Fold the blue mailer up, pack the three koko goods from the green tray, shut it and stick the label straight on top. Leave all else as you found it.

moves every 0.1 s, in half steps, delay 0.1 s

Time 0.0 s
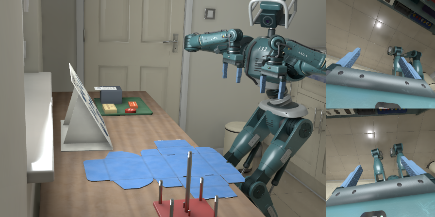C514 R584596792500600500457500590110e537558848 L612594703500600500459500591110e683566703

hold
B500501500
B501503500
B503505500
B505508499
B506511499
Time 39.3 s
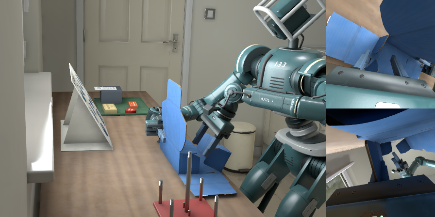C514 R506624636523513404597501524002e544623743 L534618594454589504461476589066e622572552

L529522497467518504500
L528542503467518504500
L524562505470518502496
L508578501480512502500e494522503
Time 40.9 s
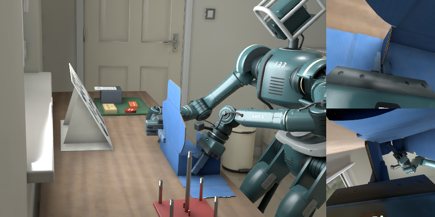C514 R506624635523514404597501523002e544623743 L527637593449586490479499598003e615579555

R498520504
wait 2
R498520504498498500513
R497520506498498500522
L500508484
R497500506496500500518 L501508494498496500500
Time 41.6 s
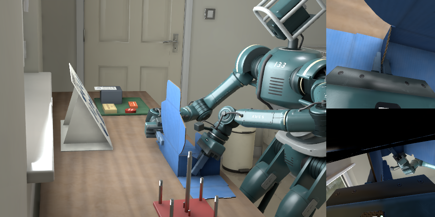C514 R505627636523514404597501524022e545624743 L527637591450586489477500597002e616579554

R491502523498500498500
R481506544498500498515
R470506565496500498500
R465502576496500498512
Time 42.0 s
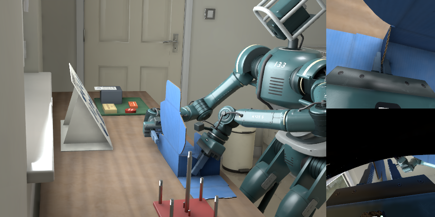C514 R503627642523513404597501523044e545623746 L527637591450586488477500597002e615579554

R461500576496500500500
R461500562496498500500
R452502531496498498500
R448500494
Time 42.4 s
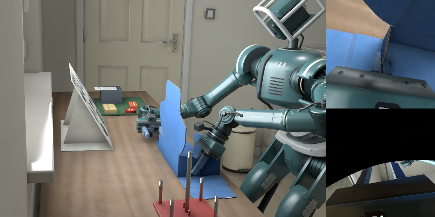C514 R493627657524509403597501524052e544621751 L527637591450586488477500597002e615579554

R469504456
R497506441500500500515
R531506459
R552504484500502500514
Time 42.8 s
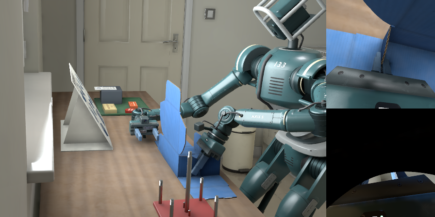C514 R490628649524508403597500524060e540619743 L527637591450586488477500597002e615579554

R562504487
R562502471
R555502456
R546502447
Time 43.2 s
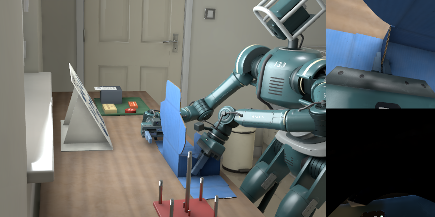C514 R504628643523508403597500523070e547625747 L527637591450586488477500597002e615579554

R529502439
R509500439500500500484
R499500458
R496500479500500500471
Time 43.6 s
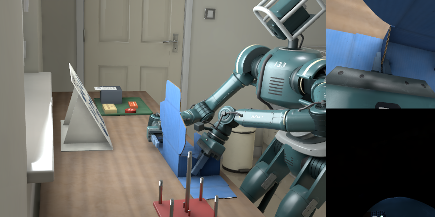C514 R508628632524508403597500524058e547626740 L527637591450586488476500597002e615579554

R495500493
R496500496500500500473
R496502496
R497502494500500500477
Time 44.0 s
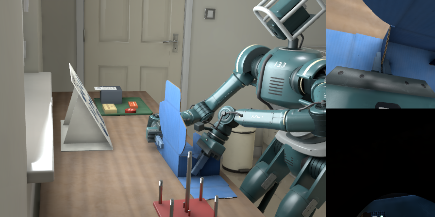C514 R507628631524508403597500524026e546625739 L527637591450586488476500597002e615579554

R503502492500500500500
R505502493
R507502495500498500493
hold
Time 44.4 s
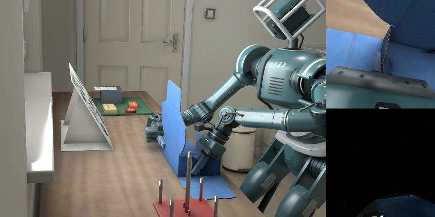C514 R506628631523508403597500523006e546625738 L527637591449586489478500597002e616578554

hold
hold
R505502495500500500510
R504502496500500500519
hold
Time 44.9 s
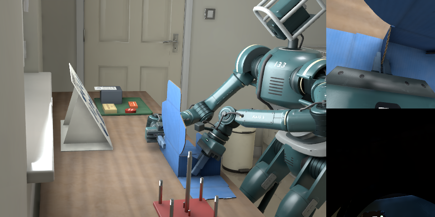C514 R507628630524508403597500524012e546625738 L527637591449586489477499597002e616579554

R502502504500502500516
R501500524
R502500551500500500503
R501500577
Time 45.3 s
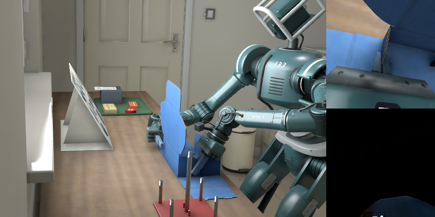C514 R507628634523508403597501523035e547626740 L527637591449585488477500597002e616579554

R505502593500500498503
R521502595
R542502589500498500503
R561500578
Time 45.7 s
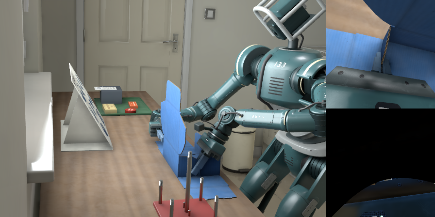C514 R512628654523508403597500523041e553626760 L527637591449585488477500597002e616579554

R575500565500500500505e561502580
R587500548e566500572
R594502537500498500505
R597500530
